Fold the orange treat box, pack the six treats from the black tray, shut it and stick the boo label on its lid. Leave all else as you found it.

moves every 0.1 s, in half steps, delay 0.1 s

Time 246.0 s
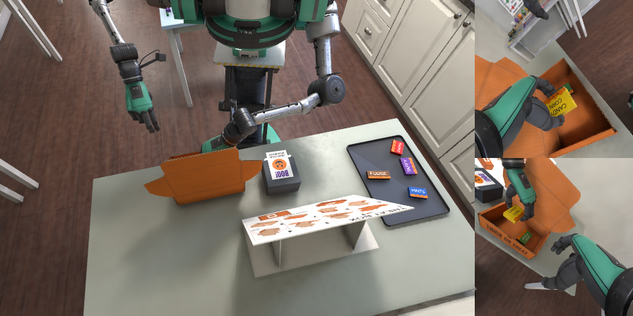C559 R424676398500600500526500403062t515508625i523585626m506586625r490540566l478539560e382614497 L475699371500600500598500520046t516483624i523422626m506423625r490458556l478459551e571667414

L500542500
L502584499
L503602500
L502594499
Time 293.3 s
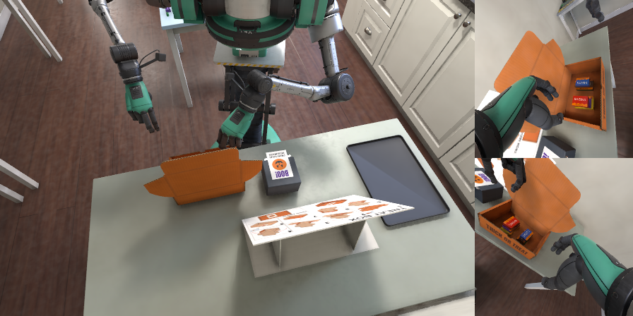C559 R424677398500600500526500403062t515508625i523585626m506586625r490540566l478539560e382614497 L493676376494599490557511581035t515478624i524428625m506428625r490460566l479460559e583672421

L534452510497458502500t500501500i500499500m500499500r500500501
hold
hold
hold
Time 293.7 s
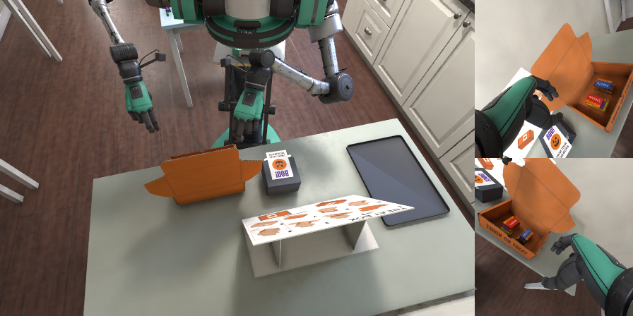C559 R424676398500600500526500403062t515508625i523585626m506586625r490540566l478539560e382614497 L500668378495599487535514593035t515478624i524428625m506428625r490460566l479461560e581671420

L500500500500500500500
B500496503
B500488508
B500480514
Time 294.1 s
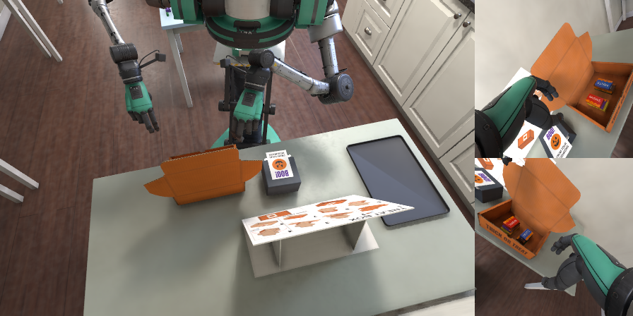C559 R424676397499600500527500404062t515508625i523585626m506586625r490540566l478539560e379614495 L500668378495599487534514593035t515478624i524428625m506428625r490460566l479461560e580671421

B500472520
B501464525
B501458529
B501454532
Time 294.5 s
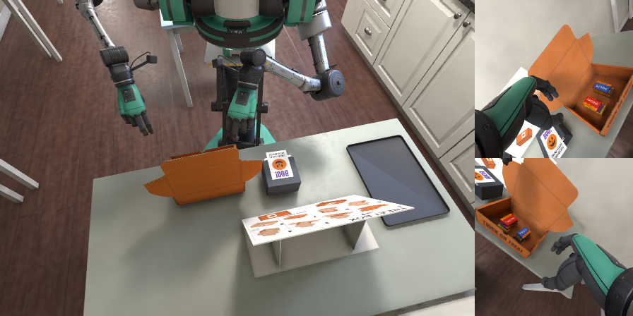C559 R416676393499600500533500406062t515508625i523585626m506586625r490540566l478539560e364614488 L493668379496599486528514595035t515478624i524428625m506428625r490460566l479461560e569671428

B501451535
B501449537
B501447537
B502448536
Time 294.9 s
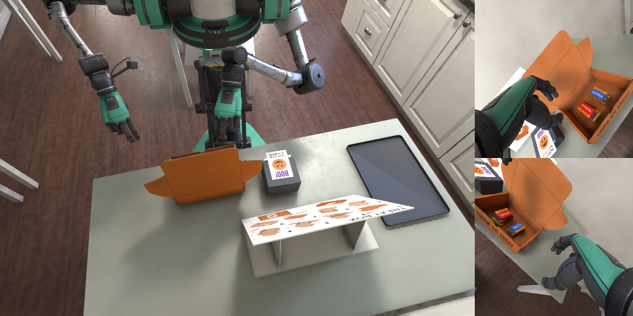C559 R405676386500600500543500410062t515508625i523585626m506586625r490540566l478539560e343614474 L483668380497599486518514597035t515478624i524428625m506428625r490460566l479461560e553671437

B502450535
B501454533
B500459529
B500465524
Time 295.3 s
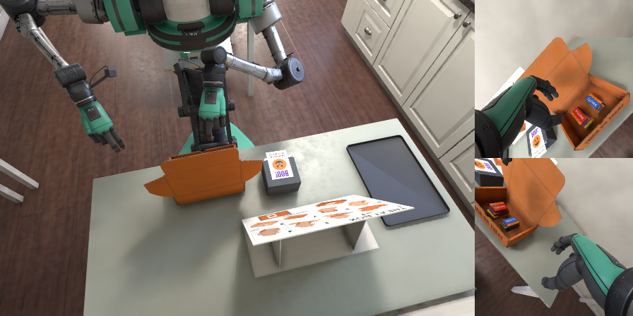C559 R394677377500600500552500415062t515508625i523585626m506586625r490540566l478539560e325614459 L472669379499599486508514599035t515478624i524428625m506428625r490460566l479461560e538671444

B500472519
B500480514
B500488509
hold
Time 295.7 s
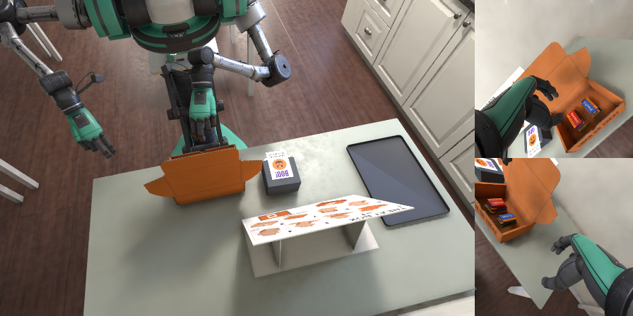C559 R389677373500600500556500417062t515508625i523585626m506586625r490540566l478539560e318614453 L467668379500599486503514599035t515478624i524428625m506428625r490460566l479461560e531671446

hold
hold
hold
hold
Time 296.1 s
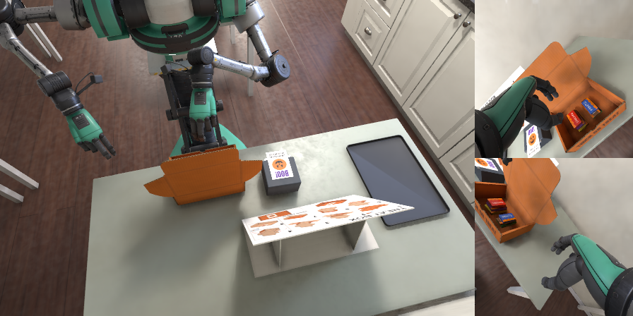C559 R390676373500600500557500418062t515508625i523585626m506586625r490540566l478539560e317614452 L468668379499599486502514599035t515478624i524428625m506428625r490460566l479461560e530671446

R526518499492470496500t500501500i500499500m500498500 L514458482500496500500
R557536501484440494500t500507500i500493500m500493500 L533418464500492500500
R567544501481430494500t500511500i500489500m500488500 L539404458500490500500
R566546500481430494500t500511500i500489500m500488500 L538412453502490499500
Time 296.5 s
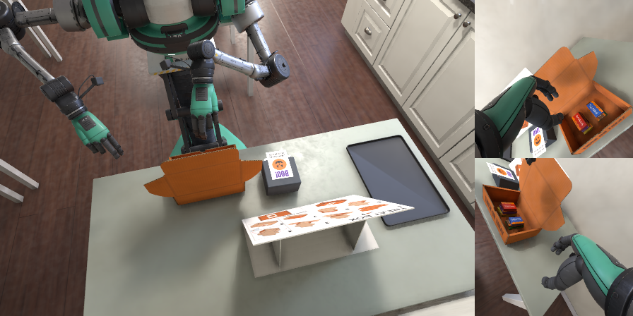C559 R395680373503600494573494432059t515510625i523583626m506583625r490540566l478539560e317618449 L471660375500599486499514599035t515478624i524428625m506428625r490460566l479461560e529667442

R568546498480428492500t500509500i500495500m500495500 L534432444502488499500
R570548499481426494500t500503500i500494500m500495500 L527458431502484499500
R574552501481432501500t500503500 L525486418502480499500
R582554501480444510500t500503499i500497499m500498499 L522504413503480500500
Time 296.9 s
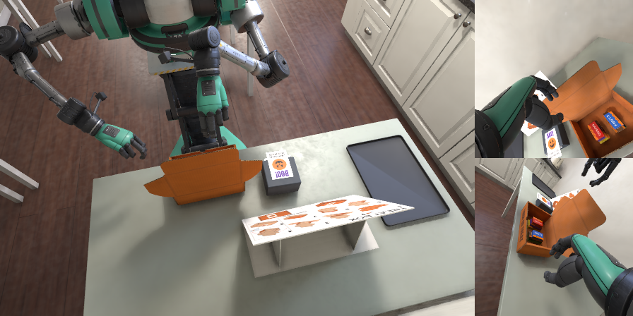C559 R413692372515598485598483488036t515521625i523572626m506572626r490540566l478539560e324639435 L479645361502599488488512599035t515478624i524428625m506428625r490460566l479461560e525655430

R590558502478458521500t501514497i500493498m500493498r500501498l501500498 L514508443500486500500
R590558505477470526500t500503500i500498500m500498500r500501500l501500500 L506502481
R558534505484484519500t500509498i500495499m500495499r500500499l500500499
Rt499494501i500503501m500503501r500500501l500500501
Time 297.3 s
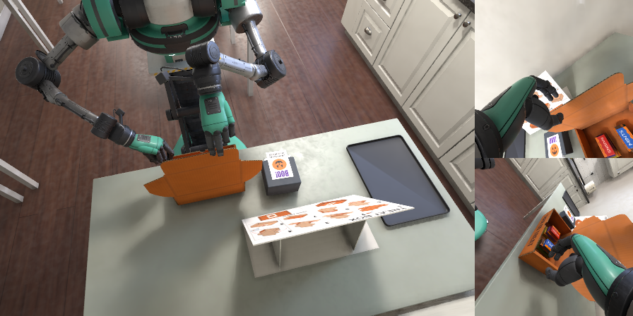C559 R431705373507596474598498520023t516529623i524567625m506567625r490541565l479539559e337652424 L482646351503599489480511597035t515478624i524428625m506428625r490460566l479461560e523653428

hold
Rr500500501
hold
hold
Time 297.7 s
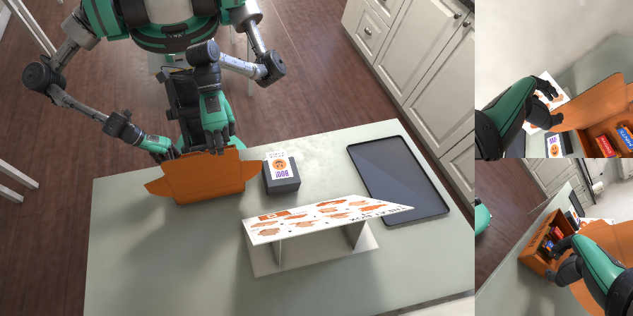C559 R431705373506596473598500520030t515525624i523569625m506569625r490540566l479539560e337652424 L481646351503599489480512597035t515478624i524428625m506428625r490460566l479461560e523654428

hold
R500498500
hold
hold
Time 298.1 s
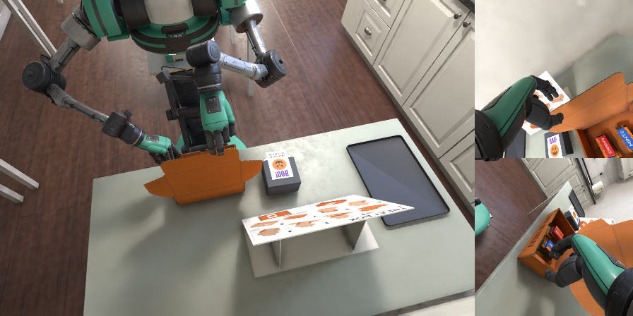C559 R431705373506596473598500520030t515524624i523569625m506569625r490540566l479539560e337652424 L481646351503599489480512597035t515478624i524428625m506428625r490460566l479461560e523654428

hold
hold
R500526500t500502500i500499500m500499500 L500526497501500502500t500499500
R500552500t501511498i500495499m500495499r500500498l500500498e506510501 L499550496503500500500t501490498i499504499m500504499r500500498l500500499
R500564500t500503500i500498500m500498500r499500500l501500500 L499560496t500498500i500502500m500502500r500500499
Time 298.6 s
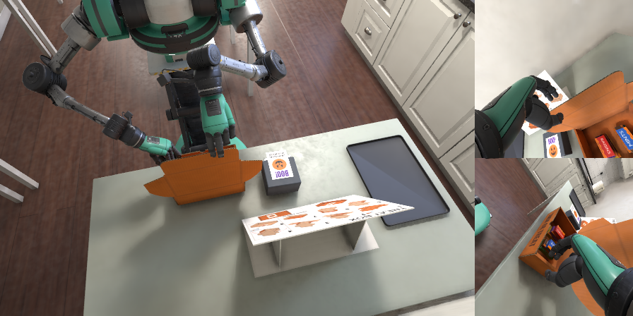C559 R431711373506596473598500520026t515527624i523568625m506568625r490540566l479539559e337654424 L481651351502599490480510598032t515476624i524429625m506428625r490460566l479461560e523656430

R500556500t501511497i499494498m500494498r500500498l500500498 L502554496503500500500t500494500i500503500m500503500
R500536503t500499501i500497500m500497500r500500501l500500501 L502534499t501485496i499508499m500508498r500500498l501500498
R500512500t500500501m500496500 L500512500500500500500t500498500i500503500m500504500r500500501l501500501
Rt499498502i501499501m500498501 L498500501497500500500t499500501i500503501m500503501
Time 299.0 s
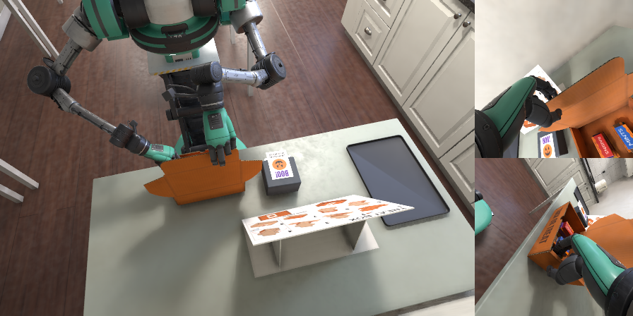C559 R431719373506596473598500520017t515532624i523563625m506563625r490540566l478539559e339656425 L482659350502600491480509598014t516464622i523436624m506436624r490460565l479460558e524660432

Rt500502501i500497501m500496501 Lt499504503i501501501m500502502
Rt500504500i500496500m500501500 L500498500497500500500i501504500m500504500
Rt500505500i500499500 Lt500497500i500505500m500505500e508496501
R498502501t500505500i500501500 Lt500495500i500505500m500505500
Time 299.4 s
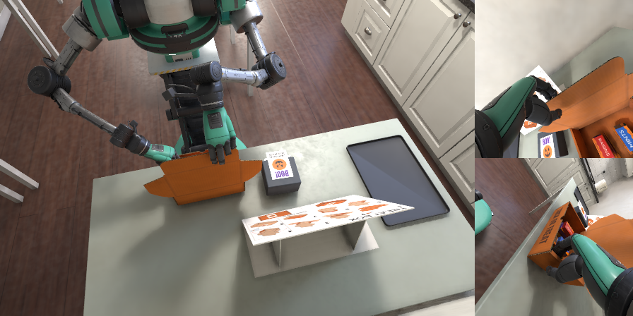C559 R431719373506596473598500520013t515534624i524562626m506562625r490540566l478539560e339656425 L481659350502599489480511597016t515469625i524437625m506438625r490460566l479461560e524660433

Rt500504500m500501500 Lt500495500i500505500m500505500
Rt500504500 L500500503497500500500t500496500i500505500m500505500
R500500500t500504500 Lt500495500i500505500m500505500
R500506500t500504500 Lt500495500i500505500m500505500
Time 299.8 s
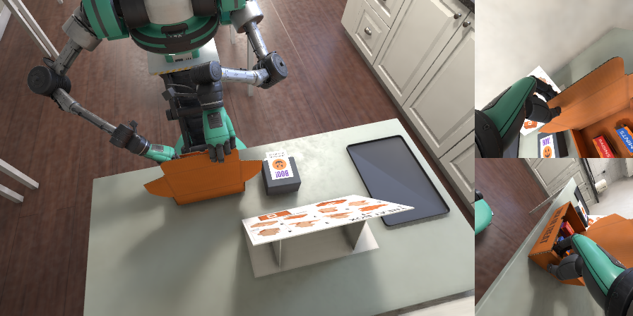C559 R431719373506596473598500520009t515539625i524563626m506564625r490540566l478539560e339656425 L481659350503599488480512597003t515463625i524444626m506444626r490460566l479461560e525660433

R500510500t500505498i499495499m500498500 L500500500494500499500t500495500i500506500m500505500
R500508500t502519491i498487496m499491496r500500498l501500498 L499502506475500496500t500492497i499504498m500504498r500500499l500500499
Rt504532482i497481492m499484492r500500497 L498506514453500492500t502477490i497510495m499510494r500500497l500500498
Rt505535479i497479491m499483491l501500497 L497510520443502489500t505464480i495516491m498516489l500500497
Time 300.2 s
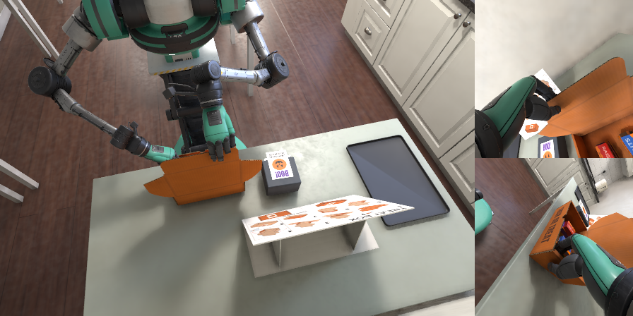C559 R431720373506596473598500520005t515542623i523561626m506562624r490540565l479539559e339657425 L481659351505597475480525595000t515461625i524447626m506447626r490460566l479461559e527661435

Rt505534480m499484492r500500497l501500497 L495512521440502489500t506463478i495519490m498519488r500500497
Rm499484493r500500497 L494514519440502489500t506464479i497521490m498520488r500500497l501500498
Rr500500497l500500498 L494516519440502489500r500500497l501499498e531530564
Rr500500497l500500498 L494518519439502490500t504465480i496520490r500500497l501499498e524526561
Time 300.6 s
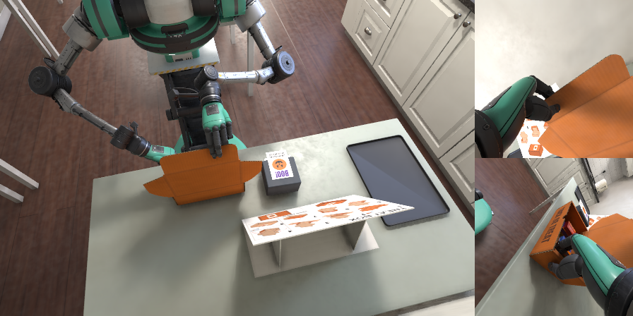C559 R431720373506596473598500520003t515543623i524561625m506561624r490540561l479539555e339657425 L481660354514572432486569571000t516458624i524446625m507446626r490460562l479460556e536672452

L495520521439502490500r500500497l500500498e515526556
R500500500r500501497l500501498 L494522519439500487500m498520487l500500498e505524545
L496524515439500487500r500499497l500500498e498518531
L497526512437502488500e492514516
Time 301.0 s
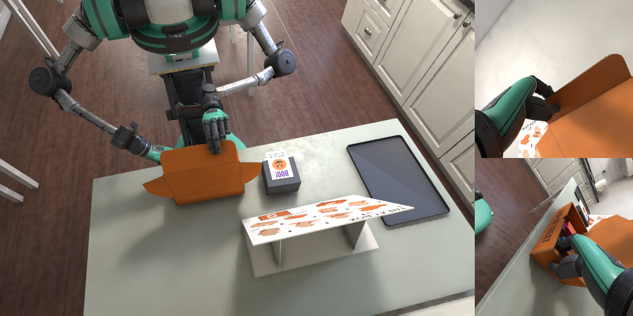C559 R431720373506596473598500520003t515543623i524561625m506561624r490540558l479540553e339657425 L480662357519540410492592539000t516458624i523446625m506446626r490460559l479460554e538676461

Rr500501499l500501499 L497528507440502489500l500499498e484512499
L500536500449502490500e475510486
L500544493459500490500t503465480r500499499
Rr499501499l500501499 L501548487477500495500
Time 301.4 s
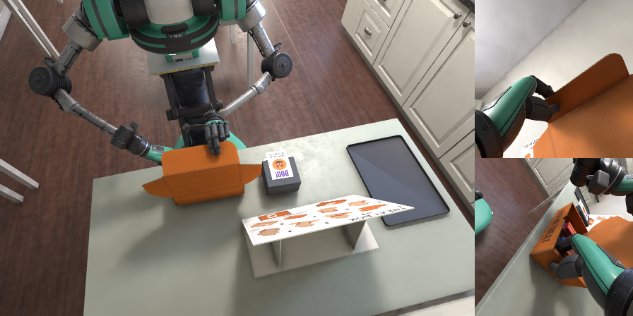C559 R431720373506596473598500519003t515543623i524561625m506561624r490542557l478541552e339657425 L480668357520496402501600496000t516457623i523446625m506446626r490459557l478459551e533679460

L503548483
L502532486t503467481r499499499
L503516493502500499500
hold
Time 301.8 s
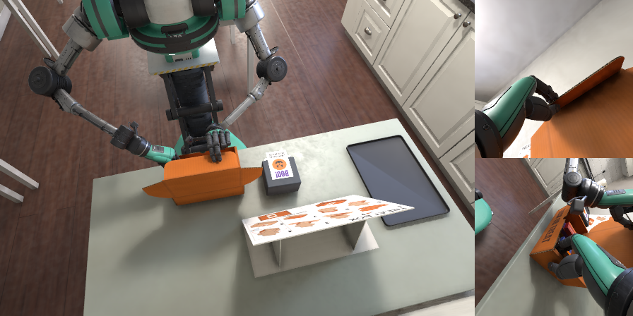C559 R431720373506596473598500519003t515543623i524561625m506561624r490542556l478542551e339657425 L480673355520492402501600492000t516458624i523446625m506447625r490458556l478459551e530679458

hold
Rt502518492i498489496m500492496
R500498500t500499500i500499500m500499500
R502496499500502500500i500501500m500501500
R502496499t500499500i500502500m500502500
R499494498500502500500t500499500i500502500m500502500
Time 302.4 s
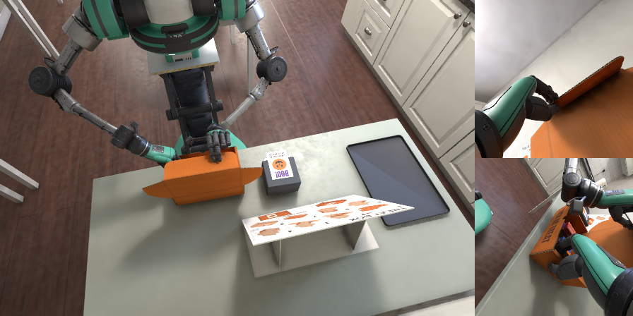C559 R431720373506596473598500519008t515540624i524563626m506562625r490542556l478542551e339657425 L480673355520492402502600492000t516458624i523446625m506447625r490458556l478459551e530679458

R500494497500502500500t500498500i500502500m500502500
R502496499500502500500t500487500i500508500m500509500r500500503l501498502
R502496499500502500500t500486500m500510500r500499504l501497503 Lt502465480i496519491r500499500
Ri500505500m500506501r501497505l501498505
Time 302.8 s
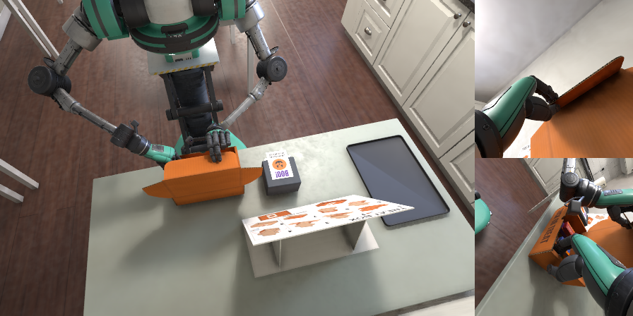C559 R431719373505596473599500517025t515530624i524570626m506571625r490542559l479540553e339656425 L480673355520492402502600492000t516458624i523446625m506447625r490458556l478459551e530679458

R500490497500502500500i500499500m500500501r500499505
R500460497t500493501i500504500m500504501r500500504l500500503
R499426498500502500500t500495501i500502500m500502500r500501503
R488410494505510497500t500491501i500507500m500508500r500500502l500500502
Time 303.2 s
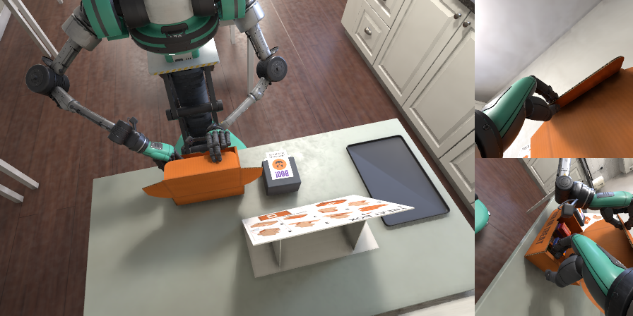C559 R431713373505596472599499516035t515523624i524572626m506574626r490541563l479539557e338655425 L480673355520492402502600492000t516458624i523446625m506447625r490457556l478459551e530679458

R475406489510522493500t500491500i500507500m500506500r500500502
R458404479515536490500l501500502
R447404471520546486500t500500499i499500500m500498500
R455408468521550485500t500498500i500502500m500501500
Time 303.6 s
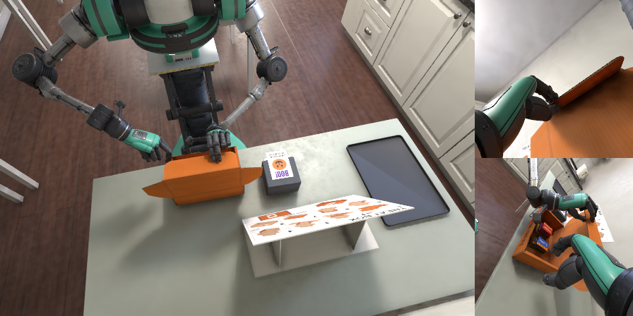C559 R424692369506598479600493495051t515514625i524579626m506580626r490541566l479539559e332647427 L480673355520492402502600492000t516458624i523446625m506447625r490457556l478459551e530679458

R473414465519552489500
R502422462517554493500
R527430459515558497500
R552436456516560501500e554510432
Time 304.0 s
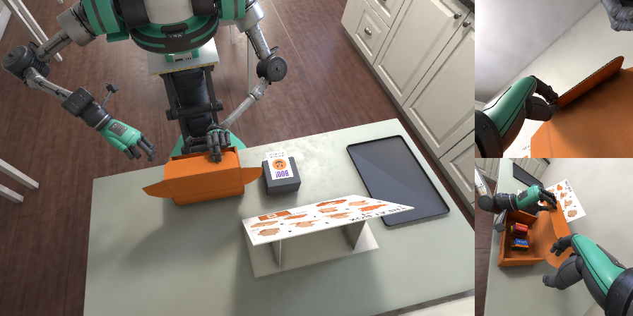C559 R421674362507599490588489455053t515513625i524581626m506581626r490541566l479539559e329640427 L480673355520492402502600492000t516458624i523446625m506447625r490457556l478459551e530679458

R565442453515558504500e579506414
R572450453513558505500
R575462457515556507500
R580480460520554510500
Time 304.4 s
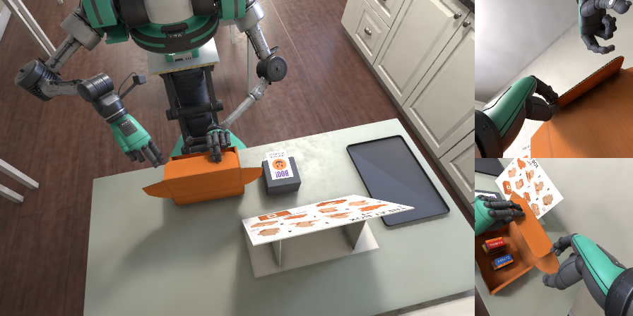C559 R434662353502600499560499420054t515513625i524581626m506581626r490541566l479539559e345642411 L480673355520492402502600492000t516458624i523446625m506447625r490457556l478459551e530679458

R584496462525552511500
R586510463527552510500
R580518467525548511500
R552514483516528508500
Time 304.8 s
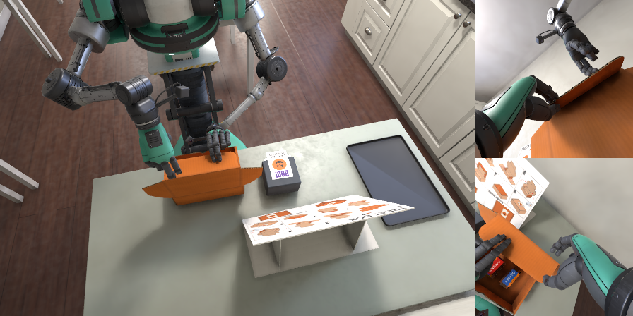C559 R454662345497598522520522404054t515513625i524581626m506581626r490541566l479539559e379637396 L480673355520492402502600492000t516458624i523446625m506447625r490457556l478459551e530679458

hold
hold
R500502500500500500500 Lt501465480
hold
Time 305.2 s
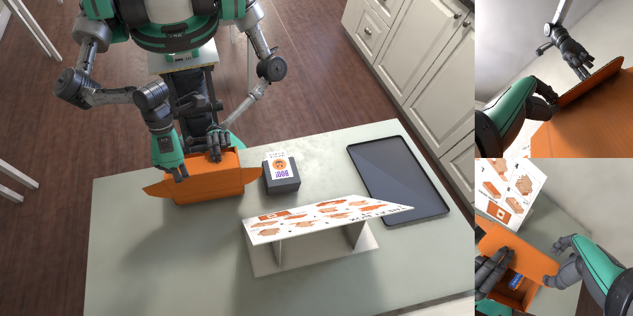C559 R456662345497597524516524404054t515513625i524581626m506581626r490541566l479539559e383636395 L480673355520492402502600492000t516458624i523447625m506447625r490457556l478459551e530679458

hold
hold
hold
R502530499494500499500t500501500i500499500m500499500 Lt500467481i496518492m498519489
R502558499490500500500t500509499i499496500m500495499r500500499l500500499
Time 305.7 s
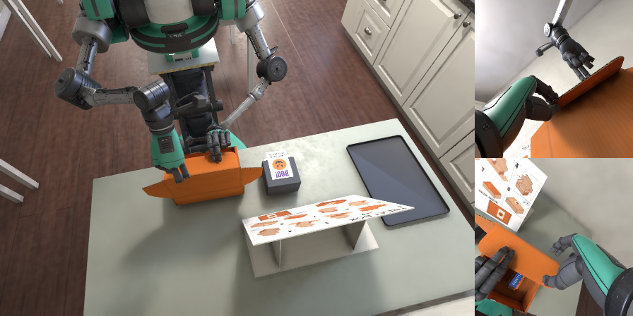C559 R456663345497597523516524404054t515513625i524581626m506581626r490541566l479539559e382638395 L480673355520492402502600492000t516458624i523447625m506447625r490457556l478459551e530679458

R499558498493502500500t500502500i500498500m500497500r500499500l500500501 Lt500468482i496517492m498518489
R500542500t500505500i500495500m500495500 Lt500468483i496516493m498518490
R500528500t500502500i500497500m500498500l500500501e490508503 Lm498517490
R500518500t501517497i499491499m500492498r500501498l500501498 Lt499475488i496511495m498513493
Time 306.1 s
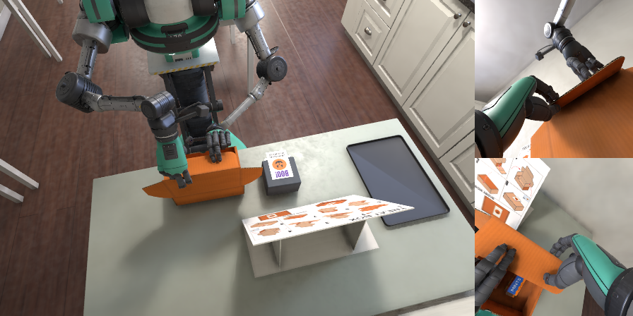C559 R456674345497598519515520403044t515518625i524577626m506576626r490540566l479539560e380642397 L480673355520492402502600492000t516459624i525447625m507447625r490457556l478459551e530679458

R500510500t502530492i499485497m500486496r500500497l501500497 L500506497t499491497i498504499m500504498
Rt503536489i499483496m500484495r500500497l501500497 L500504497503502500500t500500499i500499500m501499500
Rt502524493i499489497m500490497r500500497l501500497 L500502497t500500499i501498500m503498500
R500506500t502512497i499493498m500493498r500500497 L499498496500502500500t500499499i501498500m501497500
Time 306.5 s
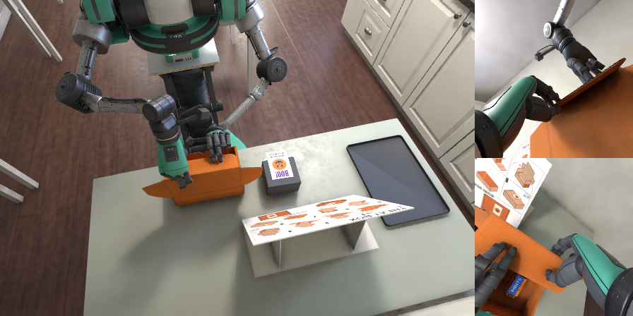C559 R456675345497598520515520403026t515530623i524570625m507570624r490540563l479539557e380642397 L480675355519493402502600493002t516464625i525446625m506447625r490457556l478459551e530680458

Rt501501501i499498500m500498500r500500497l500500498 L498496497500502500500t500498499i500497500m501497500
Rt501498501i500499500m499500500r500500497l500500498 Lt500502500i500494500m501494501r500501501l500501501
Rt501498500i500500501l500500498 L499498498502502499500t500508500i499489500m500489501r500500503l500501504
Rt501498500i500501500m500501500r500501499l500501499 Lt499514499i499487500m500487500r500501504l500501503
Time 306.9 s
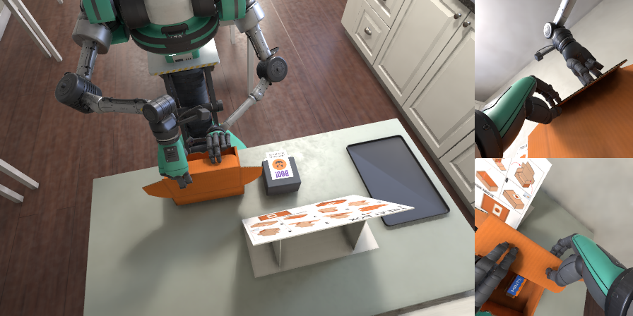C559 R456675345497598519515520403027t515527624i523569625m506569624r490540559l479539554e380642397 L480674354518492402502600493009t516466624i525442625m507441625r490458557l478459552e531679458

Rt500498500i500502500r499502500 L499502496501502502500m500490500r500503505l501501506
Rt500494501i500503500m501503501r500500507l500499506 L498504501501504502500t499501500i499500500m499500500r500503504
Rt500494501m500503501 L495506528t500501500i500498500m500498500r500502504l501501504
Rt500497501i500498500m500499501 L492512555t500502501i500496500m500497500
